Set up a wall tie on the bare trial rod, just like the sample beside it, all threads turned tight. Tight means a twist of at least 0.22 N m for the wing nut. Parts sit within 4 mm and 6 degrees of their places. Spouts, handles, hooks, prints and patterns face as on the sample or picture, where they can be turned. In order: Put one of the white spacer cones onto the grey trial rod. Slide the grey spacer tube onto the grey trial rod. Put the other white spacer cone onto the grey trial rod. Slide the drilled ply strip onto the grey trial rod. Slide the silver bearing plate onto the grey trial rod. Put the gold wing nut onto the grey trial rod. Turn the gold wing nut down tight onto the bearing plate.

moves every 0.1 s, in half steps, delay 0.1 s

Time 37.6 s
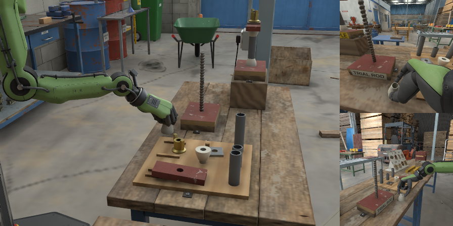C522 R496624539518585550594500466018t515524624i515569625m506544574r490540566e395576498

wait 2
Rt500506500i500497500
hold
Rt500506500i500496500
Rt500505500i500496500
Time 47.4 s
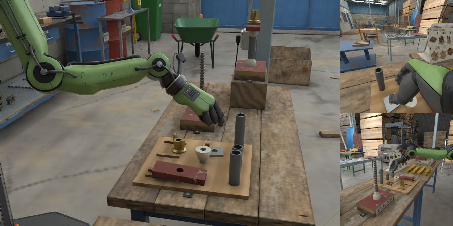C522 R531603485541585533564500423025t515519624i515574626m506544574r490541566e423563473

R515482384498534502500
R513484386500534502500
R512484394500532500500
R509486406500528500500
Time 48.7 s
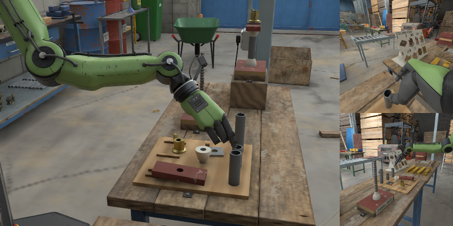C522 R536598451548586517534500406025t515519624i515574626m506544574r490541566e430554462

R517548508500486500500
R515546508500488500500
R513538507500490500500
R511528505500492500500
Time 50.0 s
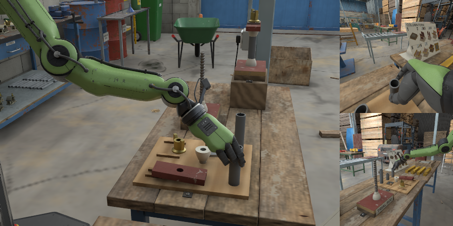C522 R541613453546586524546500411022t515521624i515573625m506544574r490541566e436554470

Rt500503500i499497500
Rt500503500i500495500
Rt500504500i500495500m501500500
Ri500495500
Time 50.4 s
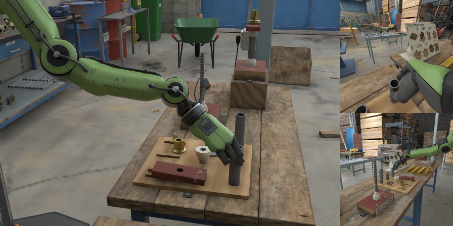C522 R541613453546586523546500411015t515526624i515567625m506544574r490540566e436554470

Ri500496499
Rt501512497i502488496m500500498r500501498
Rt502520494i503481493m500500497r500500497
R500496500500500500500t502523493i503480493m500500497
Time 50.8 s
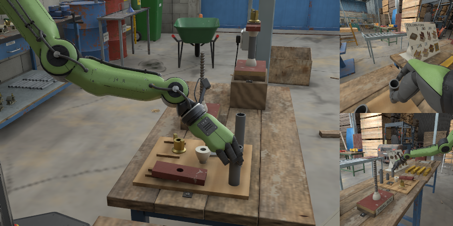C522 R541613453546586523546500411014t515526625i515565625m507544574r490540566e436554470

R500480502500504500500t502523493i503479493m500500497r500500497
R498458504500506500500m500500497r500500497
R496440519500506500500m500500497
R495430541m500500497r500500497
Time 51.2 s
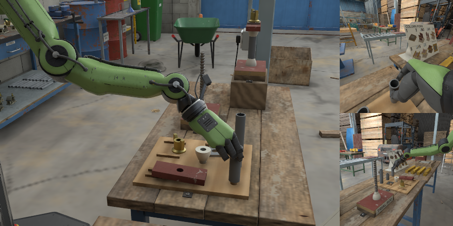C522 R541607454546586522543500410012t515527624i515564625m507544569r490540561e434554467

R492432569500494500500
R490436590500488500500m500500497r500501497
R488440602500484500500
R488440604500482500500m500500497r500501498
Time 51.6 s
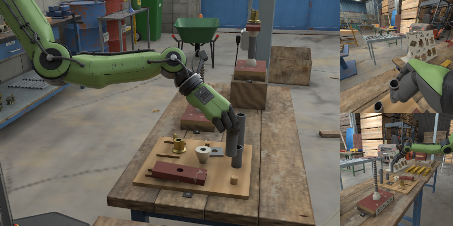C522 R539595465546586523546500411012t515527624i515564625m507544567r490540559e431556468

R488442602500480500500
R490442604500478500500
R490442604500478500500t502523492m500501498r500501499
R490442604500476500500
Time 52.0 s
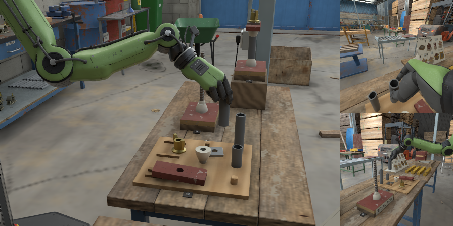C522 R536583486542586529558500418012t515527624i515564625m507544564r490541557e431559473

R490440604500476500500
R488442604500474500500
R488440604500474500500
R488442604500474500500
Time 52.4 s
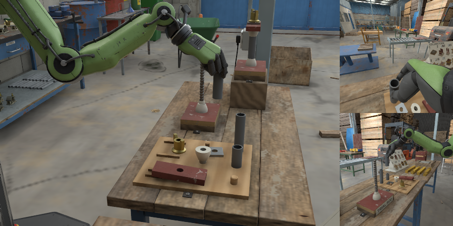C522 R534570507537586536571500429012t515528624i515565625m507545562r490542556e434560484

R490440602500472500500
R490440602500472500500
R490440604500472500500
R488442604502472502500
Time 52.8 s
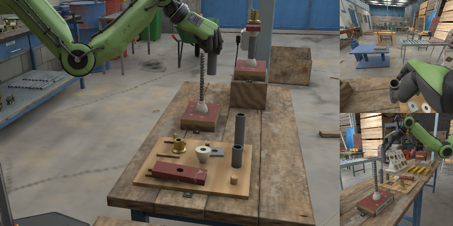C522 R531558527529586542583500444012t515528624i515565625m507545562r490542556e439559498

R488444604500470500500
R490450602500470500500
R491466596500472500500
R490486586500476500500
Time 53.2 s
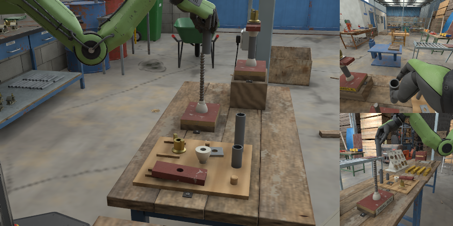C522 R529547548519586547593500463012t515528624i515565625m507545562r490542556e444554514

R491508561500482500500
R494518537502490500500
R498516514
hold
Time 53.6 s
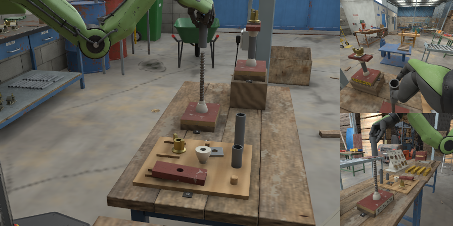C522 R527547561513586550597500475012t515528624i515565625m507545562r490542556e443552522

hold
R500500500
hold
R500506498500498498500
R500514498498498498500
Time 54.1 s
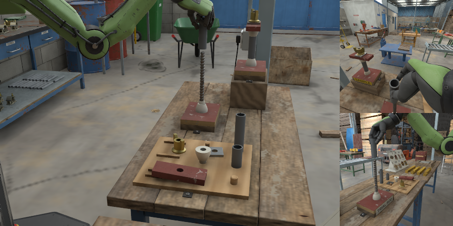C522 R527548562513586550597500476012t515528624i515565625m507545562r490542556e442553522

R500516498
R500514498t501521493i504478492r500501500
R500514498
R500514500
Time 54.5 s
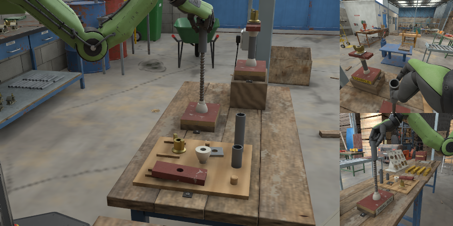C522 R527551561513586549597499476012t515528624i516565625m507545562r490543556e441554522

hold
hold
hold
R498500500
R498502500
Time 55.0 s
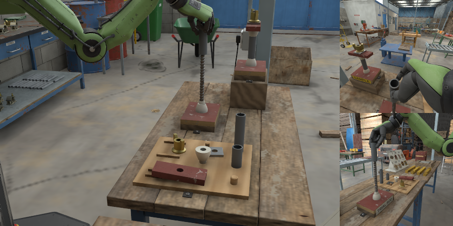C522 R527552561513586549597499476012t514528624i516565625m507545562r490543556e440555521

R500516500
R500534500
R500558500t503521493
R500574500
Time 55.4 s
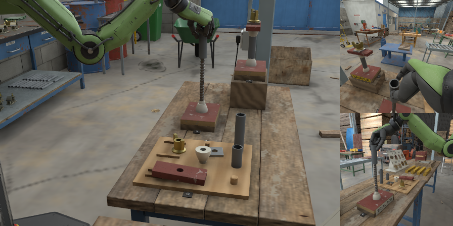C522 R527557561513586549597499476012t514528624i516565625m507545562r490543556e439556521

R500582500
R498584500
R498586500
R500586498
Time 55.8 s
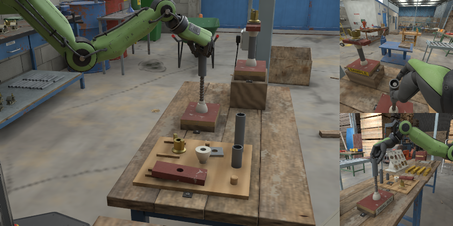C522 R527574561513586549597499476012t515528624i516565625m507545562r490543556e433561519

R500582498t504522493
R500576498
R500558500
R500540500
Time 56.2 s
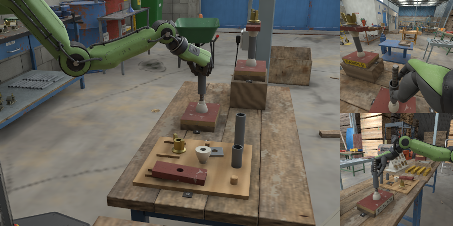C522 R527590561513586549597499476012t516528624i516565625m507545562r490543556e429564517

R500520500
hold
hold
hold
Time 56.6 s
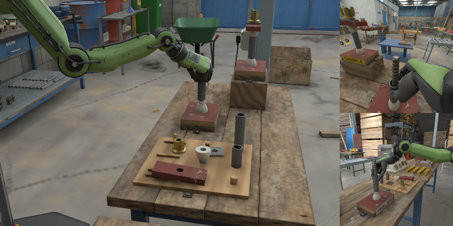C522 R527594561513586549597499476012t516528624i516565625m507545562r490543556e428565517

R500504498t503525491i503475490
R502510498
R502514498500502500500t503526491
R502514500
R500520500500500500500
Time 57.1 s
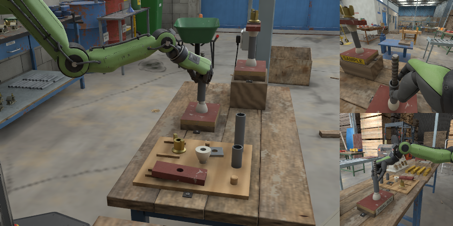C522 R527595561514586550597499476012t518528624i515565625m507545562r490543556e428565517

R500522500
R498522500
R498522500t500526491
R498520500
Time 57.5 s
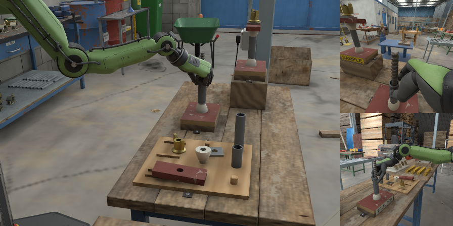C522 R527598561514586550597498476012t518528624i515564625m507545562r490543556e428565517

R498514500
R498506498
R498500498t498526491
hold
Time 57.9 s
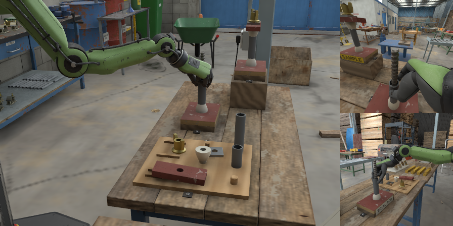C522 R527598561514586550597498476012t518528624i515564625m507545562r490543556e428565517

hold
hold
R498500500t501532487i506470487
Rt501525491i504476491
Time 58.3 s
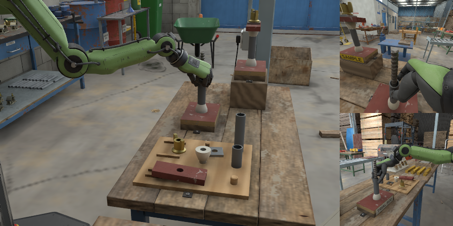C522 R527598561514586549597499476012t516528624i515564625m507545562r490543556e427565517

Rt500509498i501492498
Rt500499500i500501500
Rt500498500i500502500
Rt500497500i500503500
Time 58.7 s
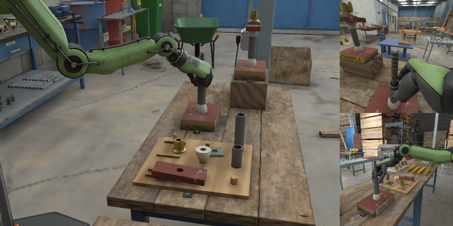C522 R527598561513586549597499476014t516526624i515566625m507545562r490543556e427565517

Rt500496500i500503500
Rt499492500i500508500m500499505r500498504
Rt499494500i500506500m500499506r500497506
Rm500500506r500497507
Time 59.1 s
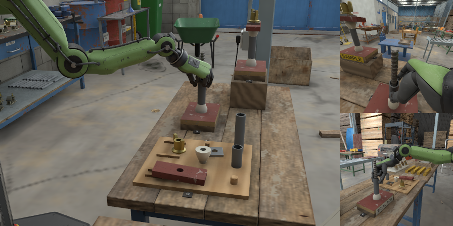C522 R527598561513586549597499476020t516522624i515570625m507545563r490543557e427565517

Rm499500506r500499506
Rm499500506
hold
R500498498t500498500i500502500r500500501
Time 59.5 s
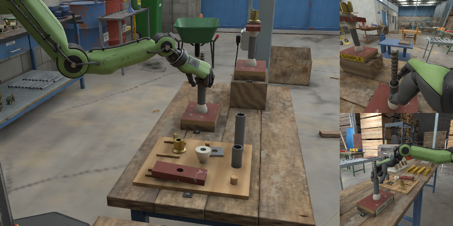C522 R527598561513586549597499476026t515518624i515574625m506544571r490540565e427565517

R496494484500504500500i500502500m500500501
R492490465500508500500t500496500i500504500
R486486445500512500500t500495500i500505500
R484484429500516500500
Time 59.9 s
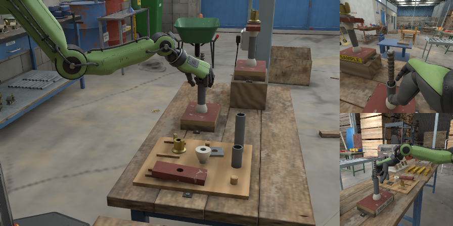C522 R526597558515586549596499473029t515517624i515577625m506544574r490540566e426566515

R482494412500520500500
R482504401500522500500
R482514397500524500500
R484516395500524500500
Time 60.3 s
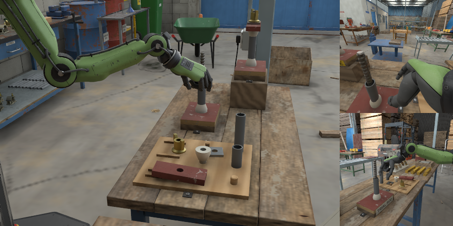C522 R523596541521586547592499461035t515513624i515581625m506544574r490540566e421570503

R484518395502526500500
R486516393502526500500
R486518393500526500500
R486516393500524500500
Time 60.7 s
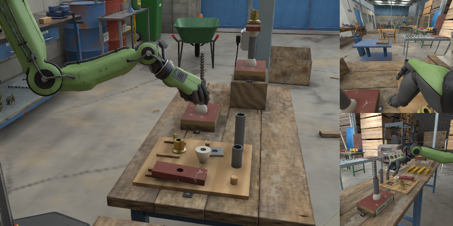C522 R520600517530585543582499443035t515513624i515581625m506544574r490540566e414570483

R484518393500526500500
R484516393500526500500
R484516393500526500500
R486516395500524500500
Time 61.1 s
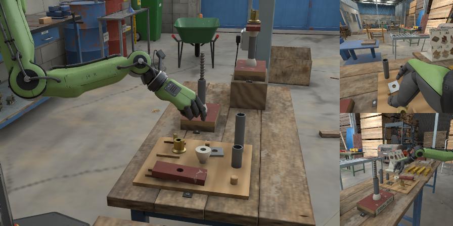C522 R517603498536585538573500431035t515513624i515581625m506544574r490540566e411568472

R487516405500522500500
R489512419500520500500
R491508439500516500500
R495504458500512500500
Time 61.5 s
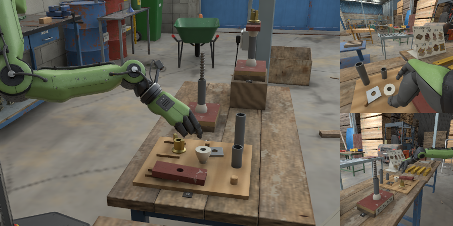C522 R514606478542585532561500421035t515513624i515581625m506544574r490540566e408563460

R497504478
R499500492
hold
R500498500
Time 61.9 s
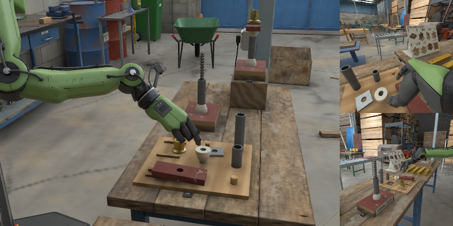C522 R513607472544585530557500418035t515513624i515581625m506544574r490540566e407561457

R502502502
R509514507500496500500
R518528516500492500500
R527540523500488500500
R532548529500486500500
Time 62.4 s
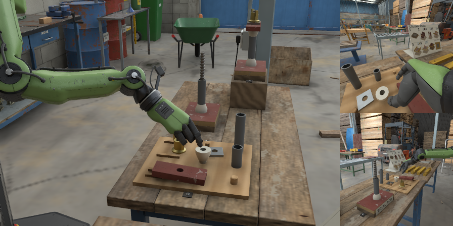C522 R515610474543585531559500419035t515513624i515581625m506544574r490540566e408562459

R529544525500488500500
R524536519500492500500
R518526514500494500500
R514520513500494500500
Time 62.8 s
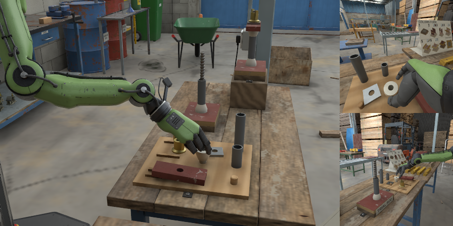C522 R521619479540585535565500424035t515513624i515581625m506544574r490540566e413565468

R507512507
hold
hold
hold
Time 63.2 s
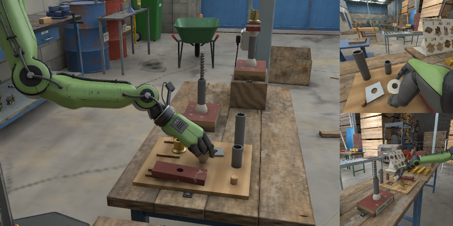C522 R523621481539585536567500426035t515513624i515581625m506544574r490540566e415566470

hold
Rt500506500i500496500
Ri500495500
Rt500506500i500495500
Rt500504500i500495500
Rt500504500i500495500
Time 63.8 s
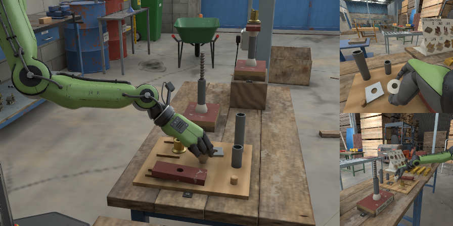C522 R523621481539585535567500426027t515518624i515576625m506544574r490540566e415566470

Ri500495500
Rt501506499i501493499
Rt501514497i502486497m500500497r500500497
R500496500t502521495i503479495
R500480500500502500500i502480495m500500497r500500497
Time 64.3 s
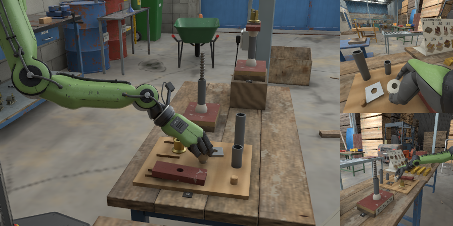C522 R523621480539585535567500426023t515521624i516573625m506544572r490540563e415566470

R500460502500504500500t502522495i502478495m500500497r500500497
R502438518500504500500m500500497
R502424538m500500497r500500497
R503420564500496500500
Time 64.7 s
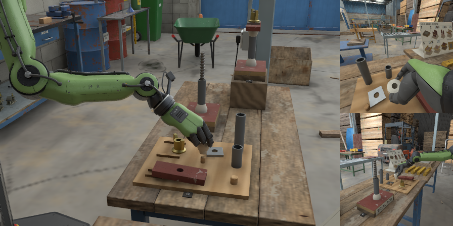C522 R523612482540585534565500424023t515521624i515573626m506544569r490540561e415565469

R506422582500490500500m500500497r500501497
R505424592500486500500
R505424594500484500500
R505424594500482500500m500501497r500501498
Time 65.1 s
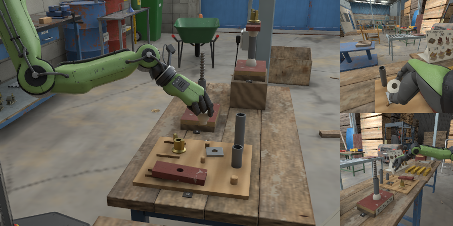C522 R524596498537585537570500429023t515521624i515573626m506544565r490541558e417566474

R507424594500482500500
R507426594500480500500
R507426596500480500500i502479494r500502499
R505424594500478500500
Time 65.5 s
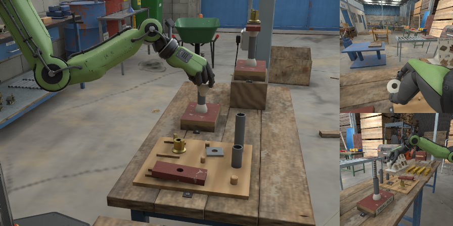C522 R525581517532585542579500439023t515521624i515573626m506545563r490542556e423567485

R505424594500478500500
R505424594500476500500
R507426594500476500500
R507428594500476500500
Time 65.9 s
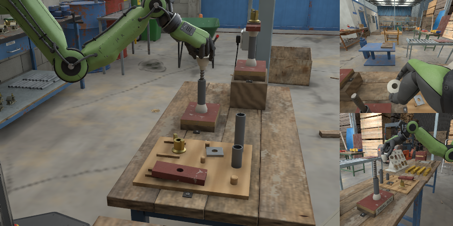C522 R526565536525585546588500452023t515521624i514573625m506545563r490544555e431564500

R507436594502476500500
R505456592500476500500
R504480584500478500500
R503506562500484500500
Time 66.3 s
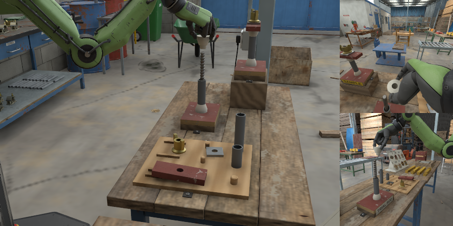C522 R527554557516585550595500470023t515521624i514573625m506545563r490544555e439557518

R502520536500490500500
R500516516
hold
hold
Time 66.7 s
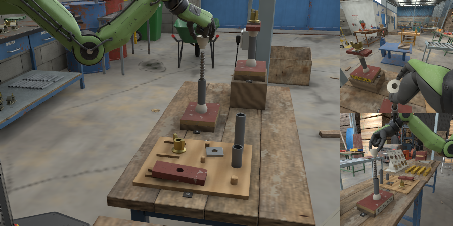C522 R527557562513585551597500475023t515521624i514573625m506545563r490544555e439556521

R500500500
R500502500
R500508498
R500512498
R500514498
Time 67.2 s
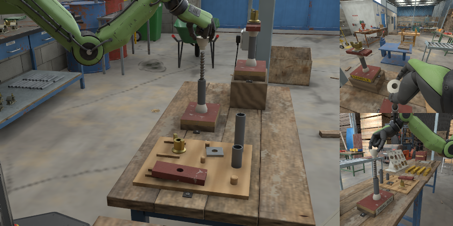C522 R527558561513585551597500474023t515521624i514573625m506545563r490544555e438557521

R500514498t501522495
R500514500
R500514500
hold
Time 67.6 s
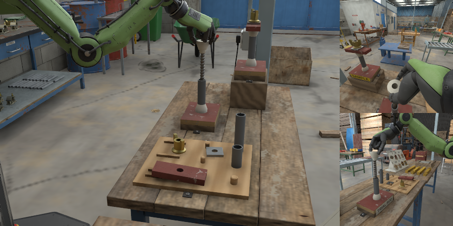C522 R527560561513585551597500474023t515520624i514573625m506545563r490544555e437558520

hold
hold
R500516500
R500536500
R500558500
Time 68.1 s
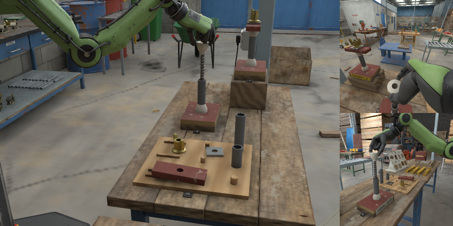C522 R527563561513585551597500474023t515520624i514573625m506545563r490544555e436559520

R500568500
R500572500
R500568500
R500552500
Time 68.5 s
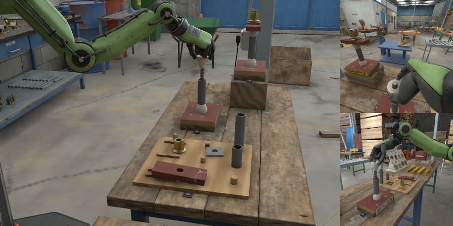C522 R527575561513585551597500474023t515520624i514573625m506545563r490544555e432562519

R500538500
R500524500
R500518500
R500510500
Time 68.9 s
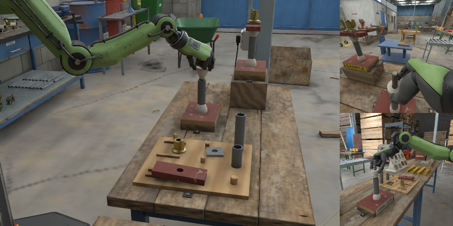C522 R527584561513585551597500474023t515520624i514573625m506545563r490544555e430564518

hold
R498500498
R496500496
hold
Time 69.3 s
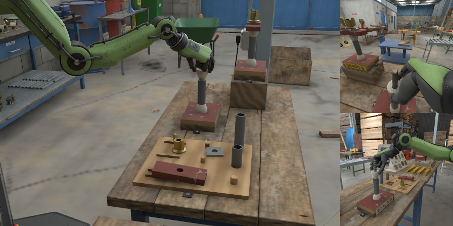C522 R527585561513585551597500474023t515520624i514573625m506545563r490544555e429564518

hold
R500496500
R502492500
hold
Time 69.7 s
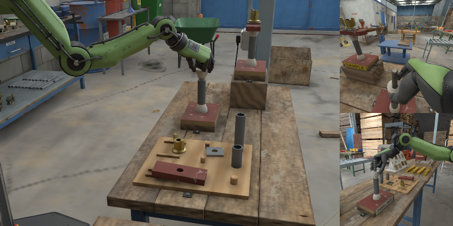C522 R527585561513585551597500474023t515521624i514573625m506545563r490544555e429564517

hold
R500504502
R500510502
R498510500
